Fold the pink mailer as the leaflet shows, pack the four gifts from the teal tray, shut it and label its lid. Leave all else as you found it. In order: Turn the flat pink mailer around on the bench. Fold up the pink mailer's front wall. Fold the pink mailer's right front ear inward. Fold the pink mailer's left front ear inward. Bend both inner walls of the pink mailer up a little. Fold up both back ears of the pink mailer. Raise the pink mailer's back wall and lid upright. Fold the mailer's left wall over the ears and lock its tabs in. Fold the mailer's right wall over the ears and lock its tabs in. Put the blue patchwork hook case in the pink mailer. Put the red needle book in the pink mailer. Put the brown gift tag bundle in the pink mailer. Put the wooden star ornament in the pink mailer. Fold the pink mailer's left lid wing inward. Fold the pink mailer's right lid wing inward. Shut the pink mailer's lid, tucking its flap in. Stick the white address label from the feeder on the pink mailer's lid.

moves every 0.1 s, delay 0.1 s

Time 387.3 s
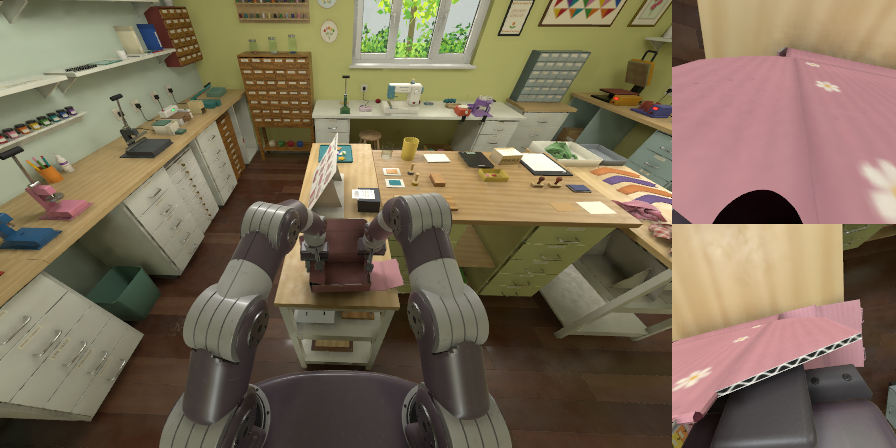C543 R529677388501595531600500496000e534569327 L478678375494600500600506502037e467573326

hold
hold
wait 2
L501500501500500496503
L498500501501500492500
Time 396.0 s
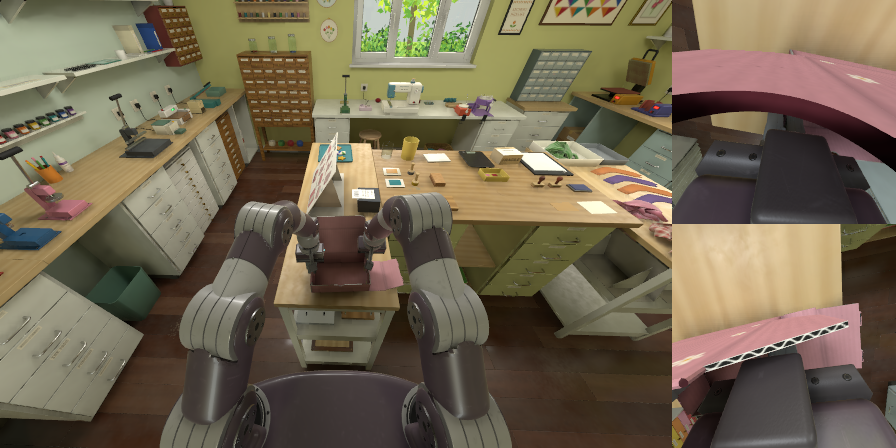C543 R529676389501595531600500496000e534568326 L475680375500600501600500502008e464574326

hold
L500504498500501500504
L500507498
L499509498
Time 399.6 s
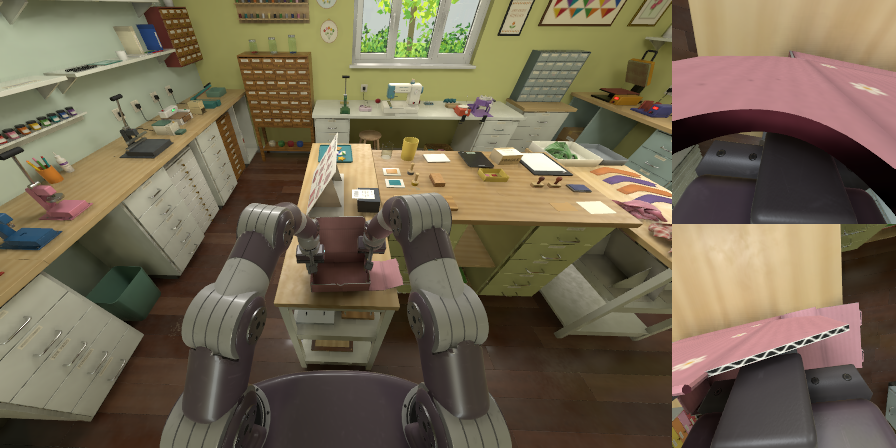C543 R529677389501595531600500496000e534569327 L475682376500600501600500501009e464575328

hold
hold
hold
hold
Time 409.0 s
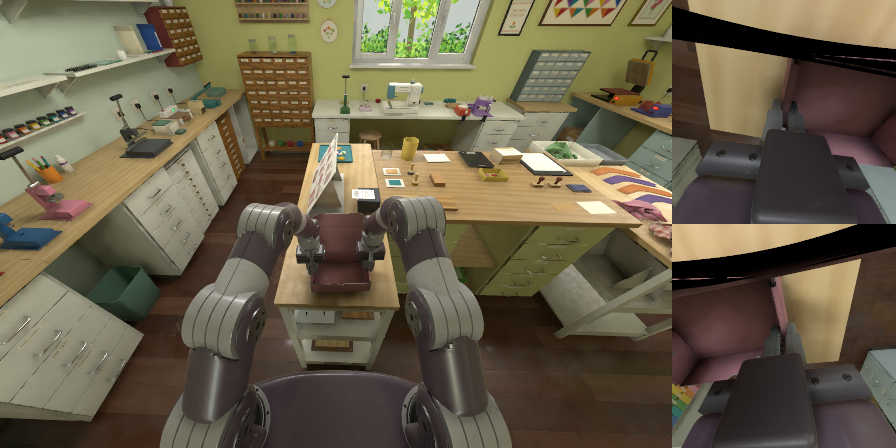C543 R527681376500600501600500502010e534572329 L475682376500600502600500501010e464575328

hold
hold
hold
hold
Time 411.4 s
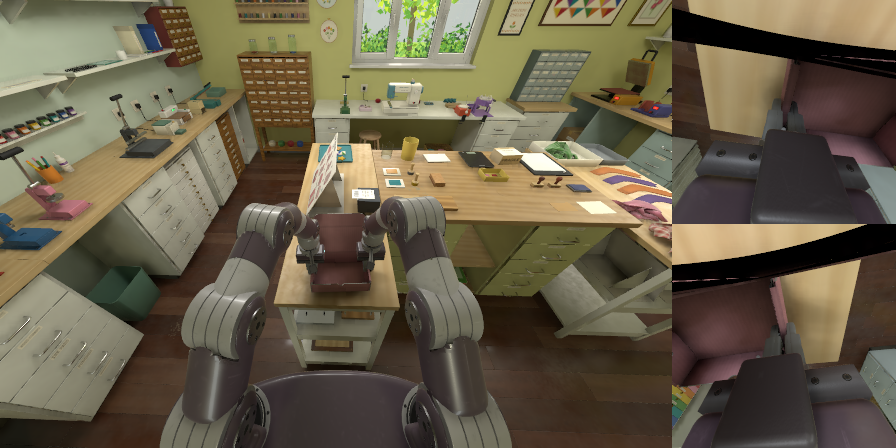C543 R527681376500600501600500502009e534572329 L475682376500600502600500501010e464575328

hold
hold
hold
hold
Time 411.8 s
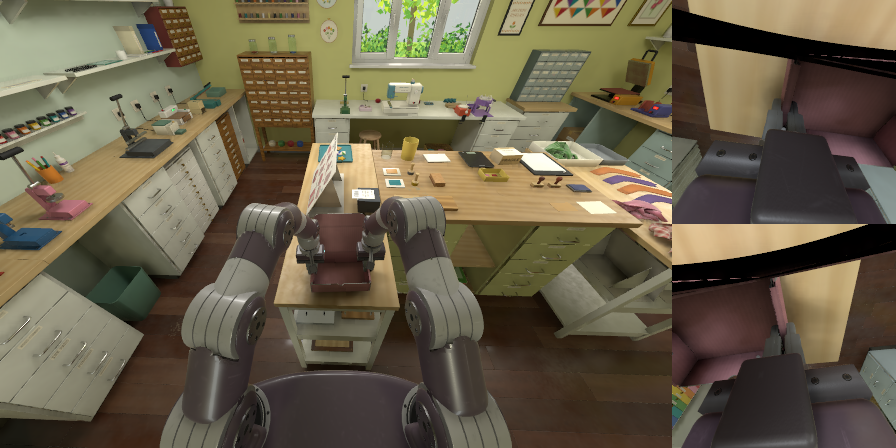C543 R527681376500600501600500502009e534572329 L475682376500600501600500501010e464575328

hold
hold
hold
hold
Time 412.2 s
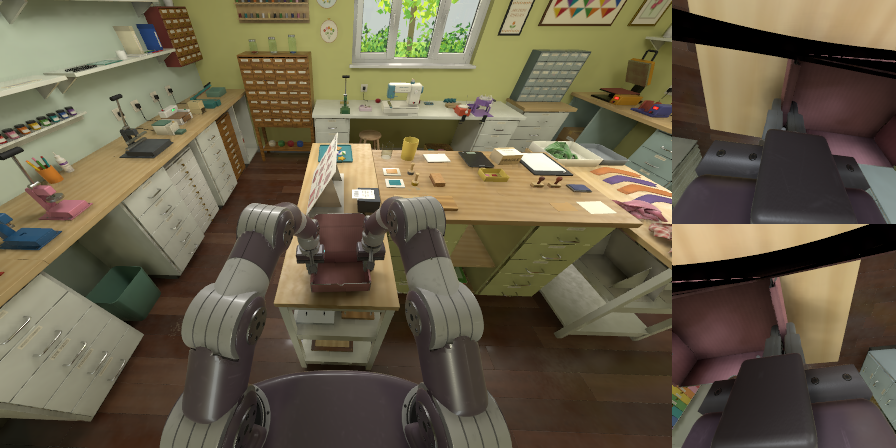C543 R527681376500600501600500502009e534572329 L475682376500600501600500501010e464575328

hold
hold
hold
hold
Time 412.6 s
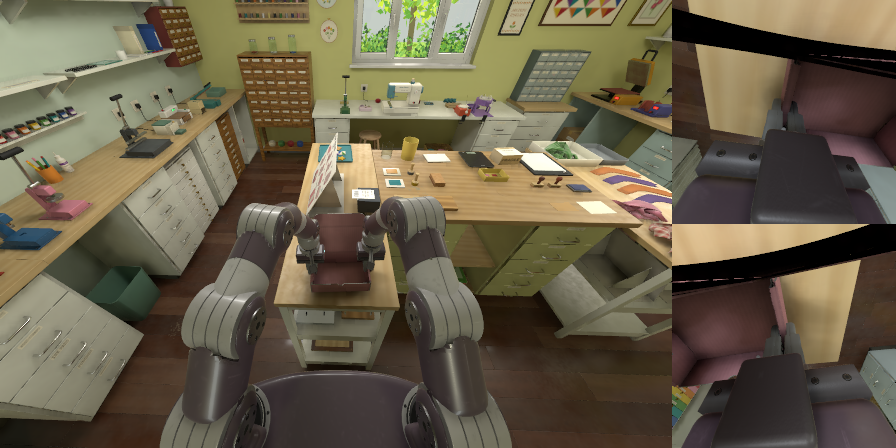C543 R527681376500600501600500502008e534572329 L475682376500600501600500501010e464575328

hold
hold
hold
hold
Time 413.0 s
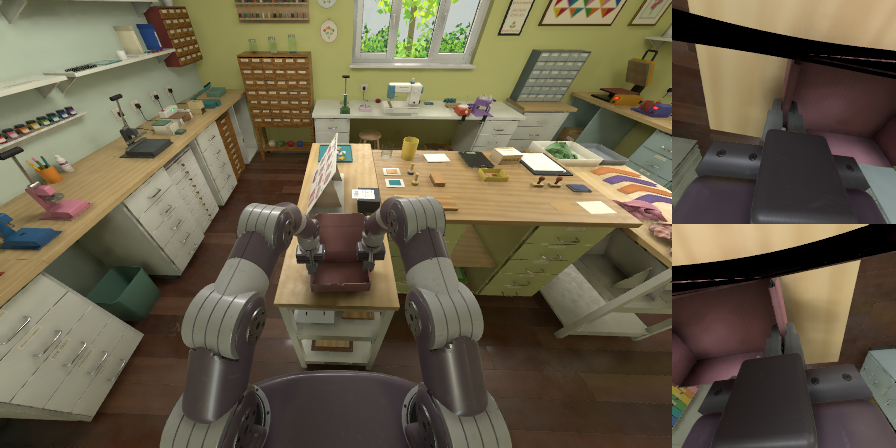C543 R527681376500600501600500502008e534572329 L475682376500600501600500501010e464575328

R500503500499500500504
R499506500
R499508500
R500511500
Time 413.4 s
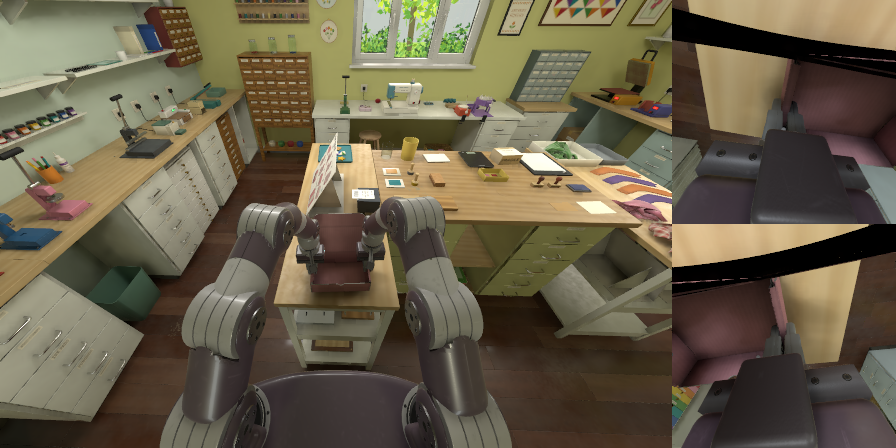C543 R527681377500600500600500502009e533573330 L475682376500600502600500501010e464576328

R500514500
R500515500
R499514500
hold
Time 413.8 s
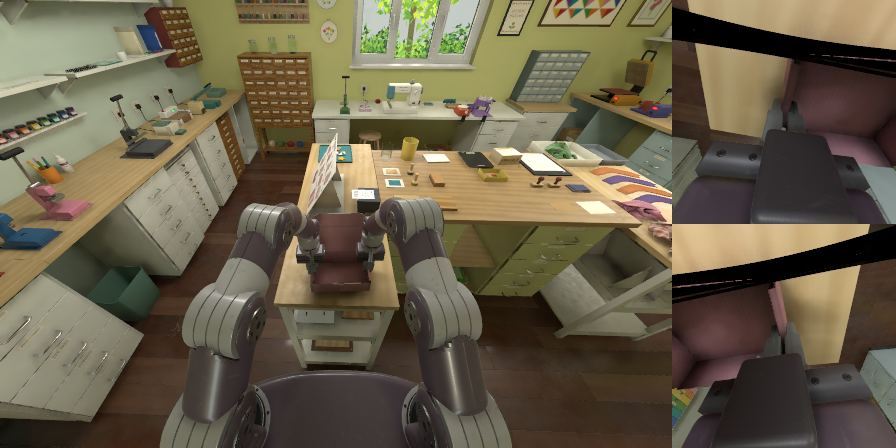C543 R527682377501600500600499502009e533574330 L475682376500600502600500501010e464576329

hold
R499513500500500501508
R499514500
R499514500
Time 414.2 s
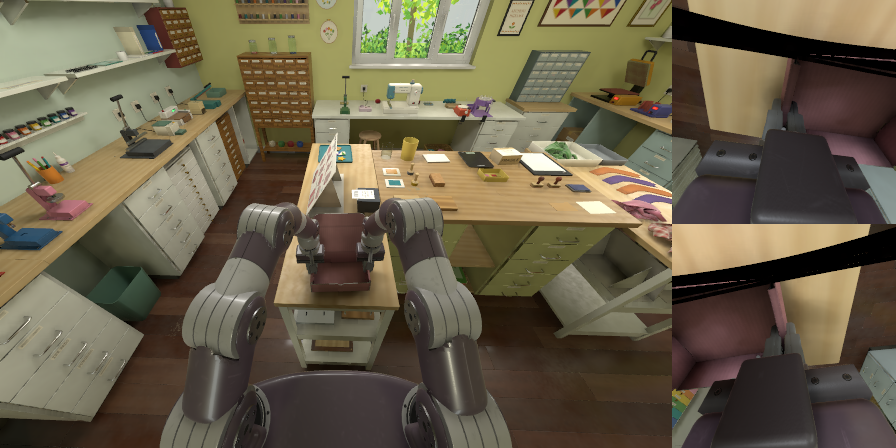C543 R527683377500600501600500502009e533574331 L475682376500600502600500501010e464576329

R500512500499500500508
hold
hold
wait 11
R500505500499500500490 L499506497498500500490
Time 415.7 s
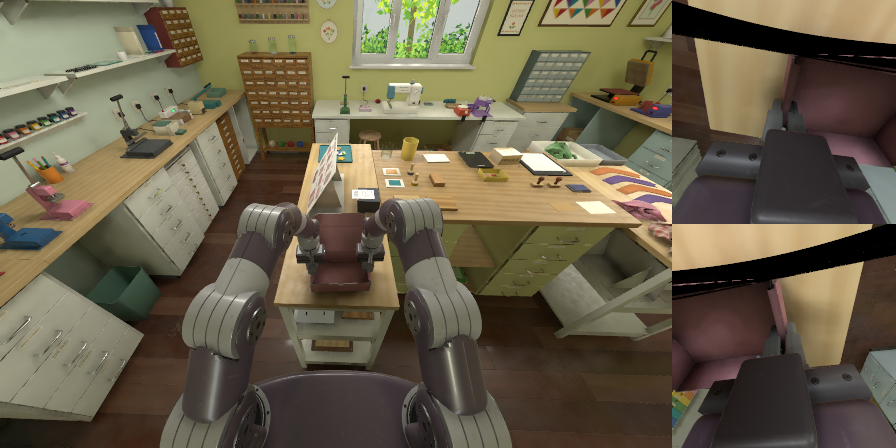C543 R527683377500600501600500502010e533574331 L475682376500600502600500501010e464576329

R499499501 L500500497
R499497501 L500498498
R499496500500500501530 L500497498500501500530
R500495498 L500495497
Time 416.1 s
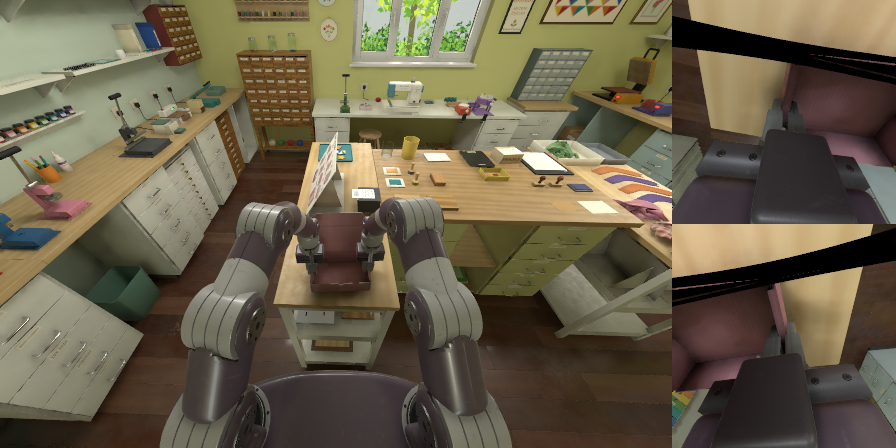C544 R527682376501600500600499503010e533573328 L475682374500600500600500502010e464575326

R500493498 L500493497
R500488499 L500489498
R501482497 L499483497
R508476481 L492475487
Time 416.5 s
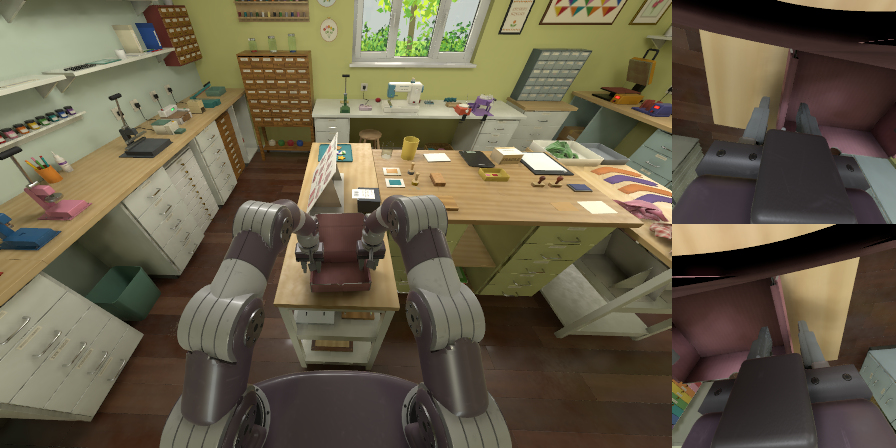C544 R527678376500600501600500502040e534571327 L475678374500600501600500501040e463573325

R517473463499501500500 L484473474
R524482449 L478482462
R528495441500501499540 L473494454499501500540
R529500440500502499540 L471500452499501500540
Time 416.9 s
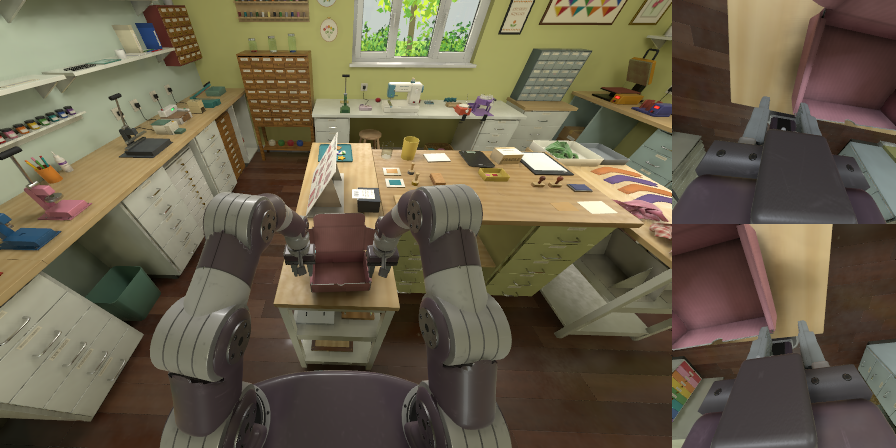C544 R535669359500600501600500501040e538558317 L467669362500600501600500501040e459561316

R529501440499502500540 L471501453499500501536
R529501438 L471501453499500501500
R527501443499501499500 L471500452
R516501463 L471500451499501500500e484486480
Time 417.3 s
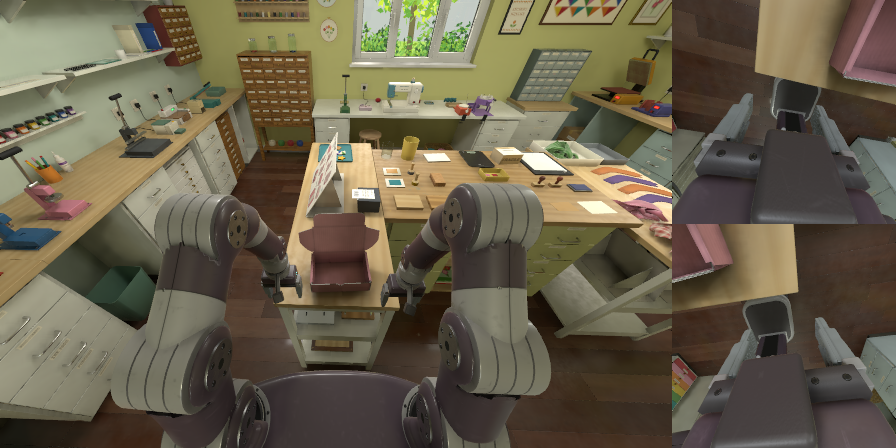C544 R547670333499600501600501499085e545549304 L454669342500600501600500500084e452553306

R505500487e502498500 L473500456e486488483
L482501473
R500501500
L500500498
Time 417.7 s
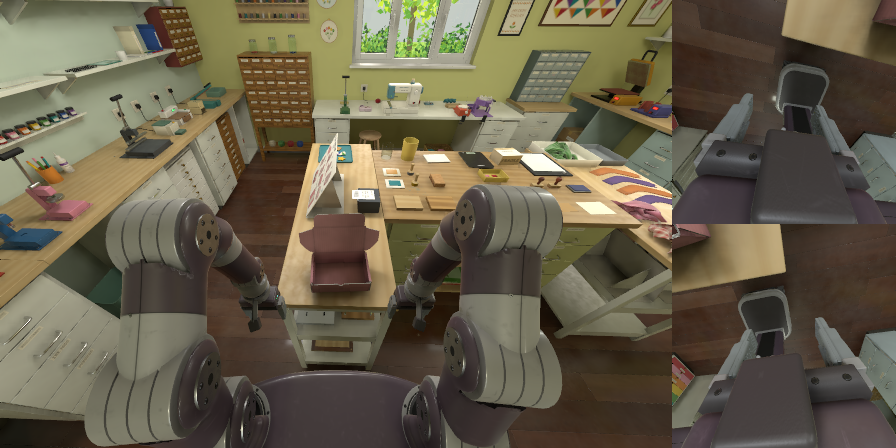C543 R550671327500600501600500499085e548548302 L445670328501600501600499499084e447549298

hold
L500500498
hold
R500499498
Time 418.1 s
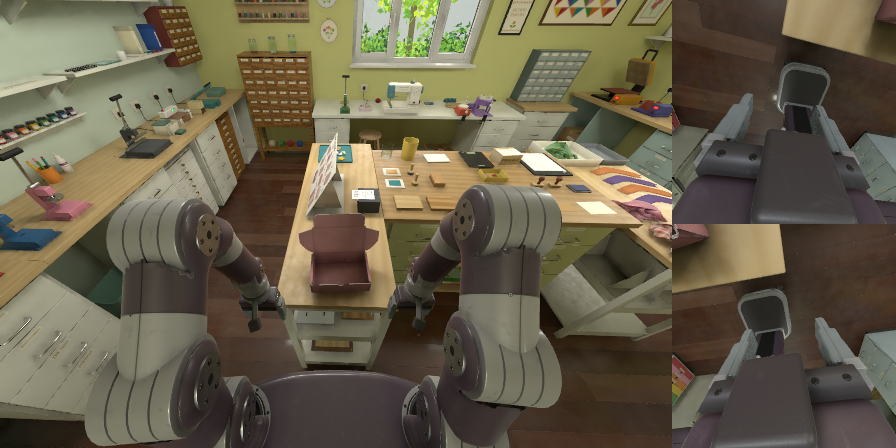C543 R550671327500600500600500499085e547548302 L445670327500600500600500499084e446549298

R501499497 L499501499
hold
hold
hold
R500498499 L500498499
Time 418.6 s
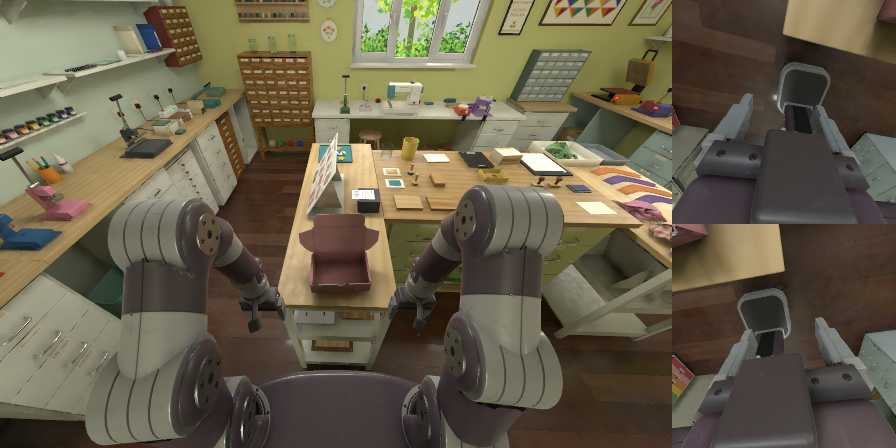C543 R550671326500600500600500499085e547547302 L445671327500600500600500499084e446549299

R500493499e500494501 L500493499e500493500
R500485499e500486502 L500485498e500485501
R500478499e500479500 L500478498e500479500
R500474499e499477496 L500474499e500476496
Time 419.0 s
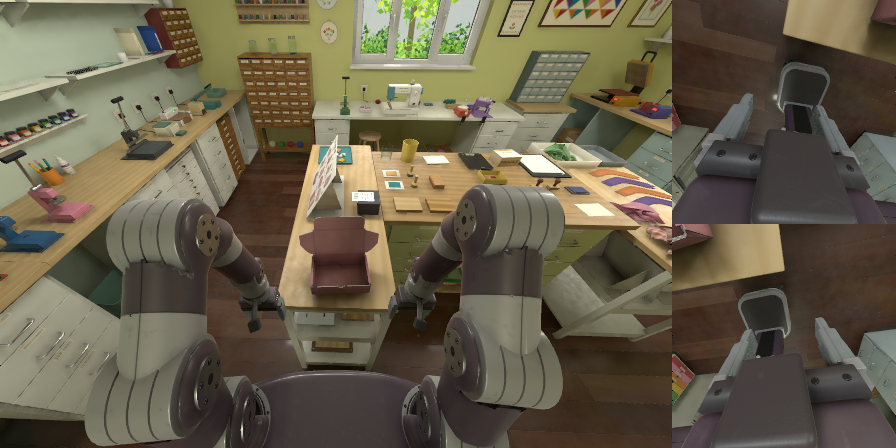C543 R550670327500600500600500499085e547548301 L445670327500600500600500499084e446550298

R500475499e499477496 L500475499e500477496
R500478498e500479499 L500478499e500479499
R500479499e500480501 L500479499e500479500
R500480500e500480501 L500480499e500480501
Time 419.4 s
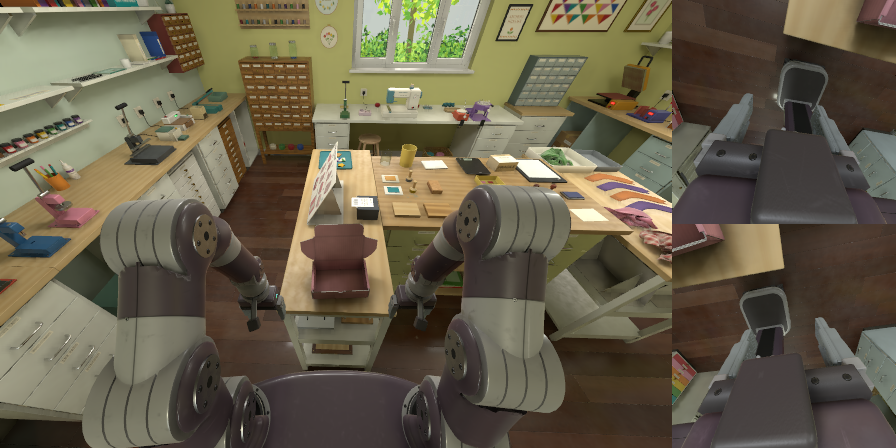C543 R550669326500600500600500499085e547548300 L445669327500600500600500499084e446550297

R500480500e500481501 L500481499e500481501
R500481499e500481501 L500481499e500481501
R500485498e500484505 L500484499e500483504
R500491499e500490506 L500491499e500489505
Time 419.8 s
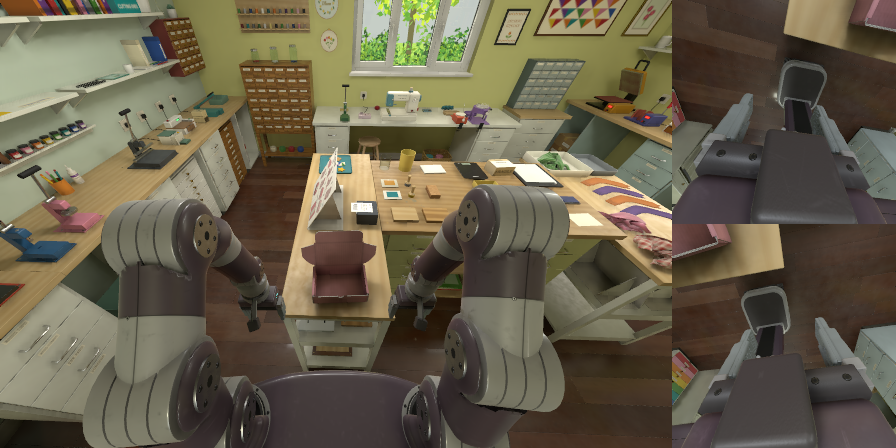C543 R550669327500600500600500499085e547548300 L445669327500600500600500499084e446550297

hold
hold
hold
hold
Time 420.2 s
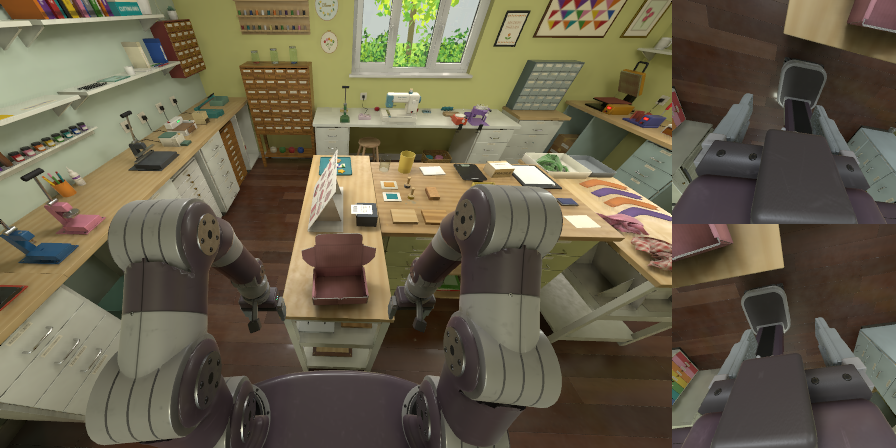C544 R550671327500600500600500499085e547548302 L445671327500600500600500499084e446550298

hold
B500502498
B499506493
B497512487
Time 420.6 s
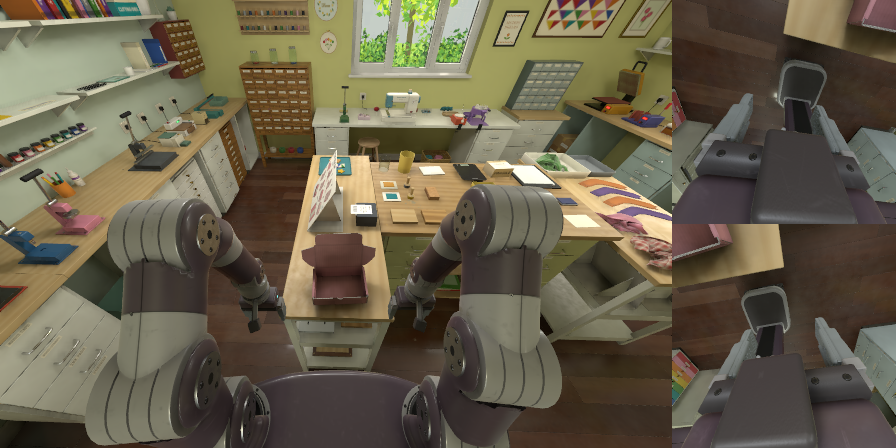C543 R550671327500600500600500499085e547548302 L445670327500600500600500499084e446549298

B496517480
B496523474
B495528468
R498499499 B494533462
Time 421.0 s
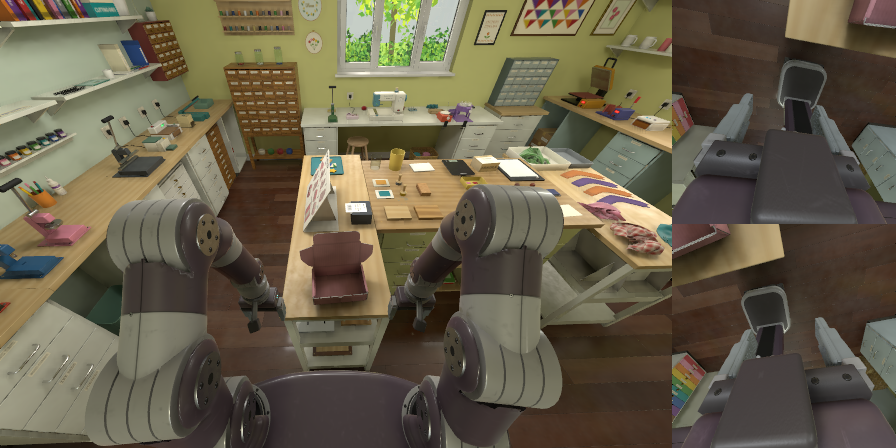C543 R550671327500600500600500499085e547547303 L445670327500600500600500499084e446549298

B494539456
B493544451
B493547446
B492552441
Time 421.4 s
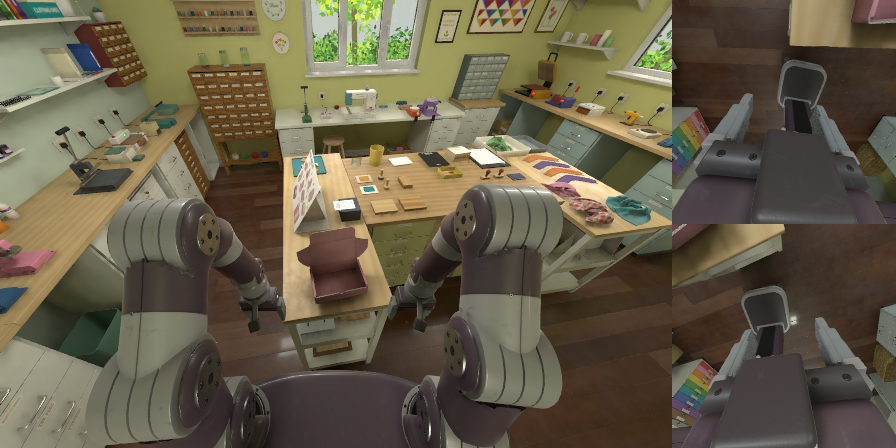C543 R550671326500600500600500499085e548547303 L445670327500600500600500499084e447549298

B492556437
B491559433
B491562430
B491565426
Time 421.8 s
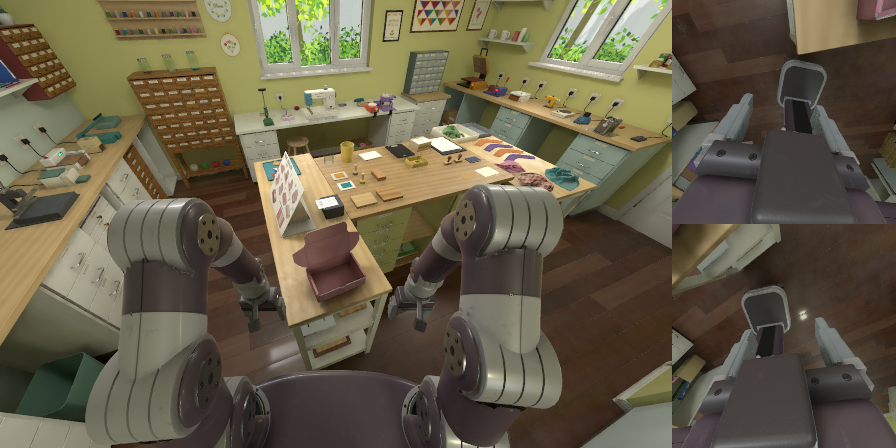C543 R550671327500600500600500499085e549548304 L445670327500600500600500499084e448549298

B491567424
B491568423
B491570421
B491571420
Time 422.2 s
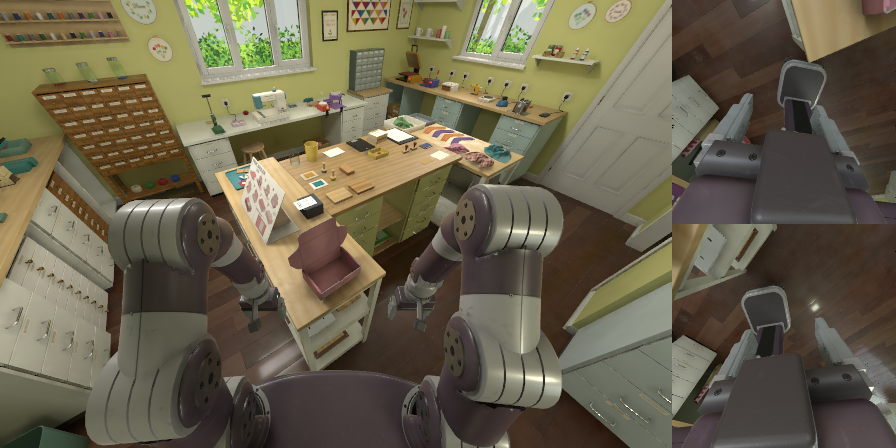C543 R550671327500600500600500499085e549548305 L445670327500600500600500499084e448549298

B491572419
B490572418
B490571419
B491570421
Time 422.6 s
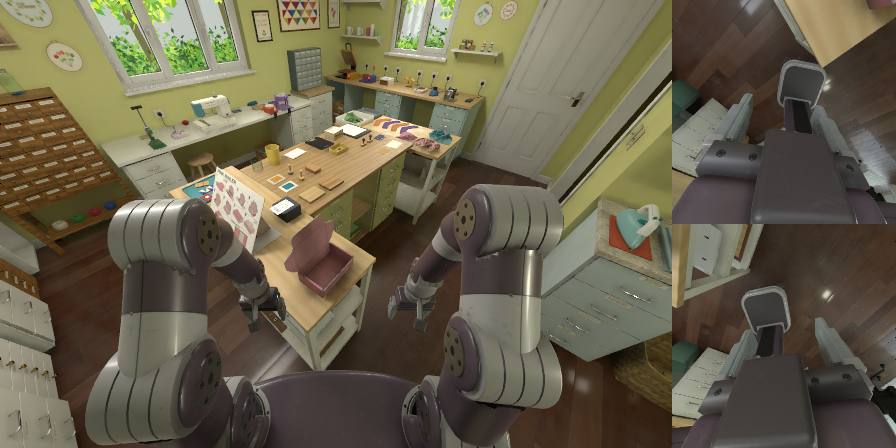C543 R550671327500600500600500499085e550548305 L445670327500600500600500499084e449549298

B491570421
B491567424
B491565427
B491563429
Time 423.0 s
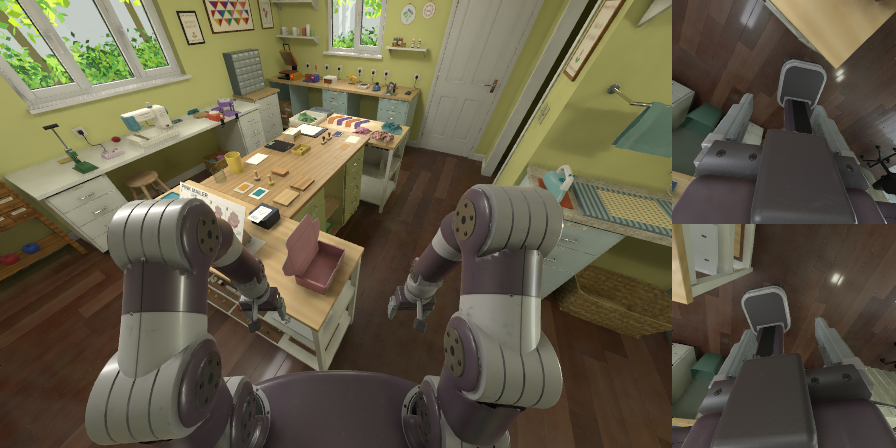C543 R550670327500600500600500499085e550548304 L445670327500600500600500499084e449549298

B492560432
B492556437
B492552440
B493547446
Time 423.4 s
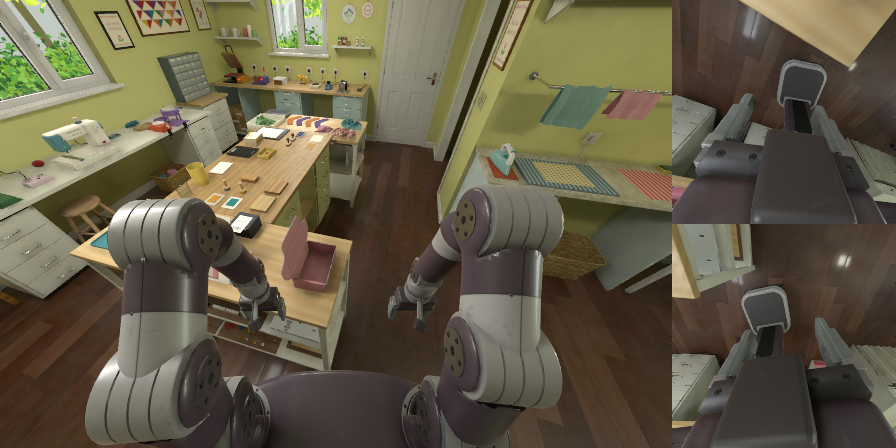C543 R550671327500600500600500499085e549547304 L445671327500600500600500499084e449549298

B493543451
B493540455
B494535461
B495529467
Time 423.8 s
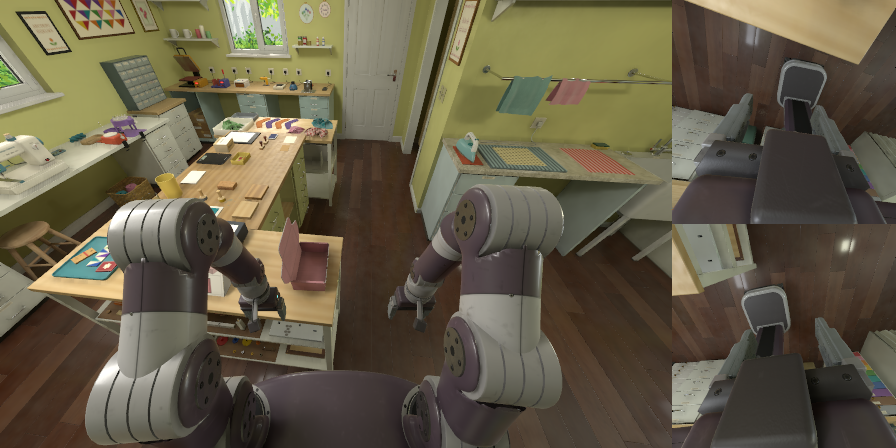C543 R550671327500600500600500499085e549548303 L445671327500600500600500499084e448549298

B496523473
B497518479
B498513485
B498507492
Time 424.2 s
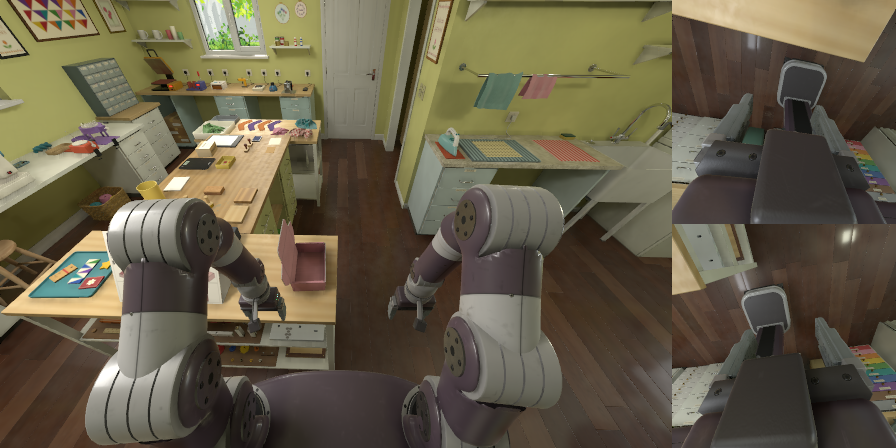C543 R551671327500600500600500499085e549548302 L445671327500600500600500499084e448549298

B499503497
B500503500
B501507501
B501512500
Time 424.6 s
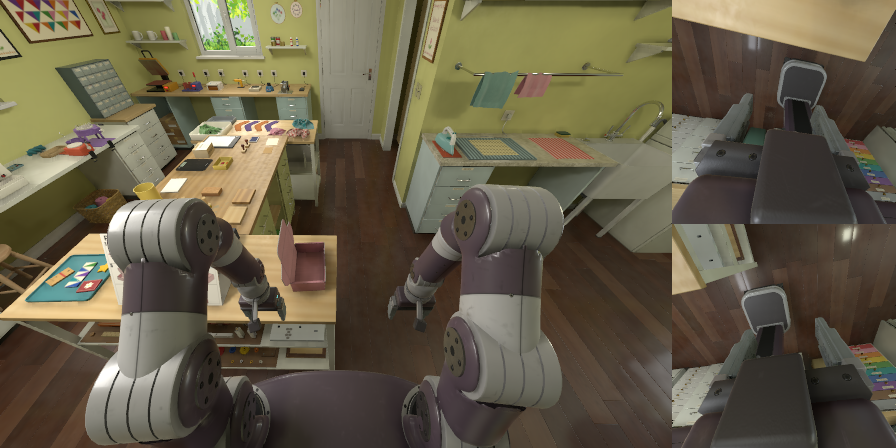C543 R550671327500600500600500499085e547547302 L445670327500600500600500499084e446549299

B501516500
B501520500
B501524500
B501528500
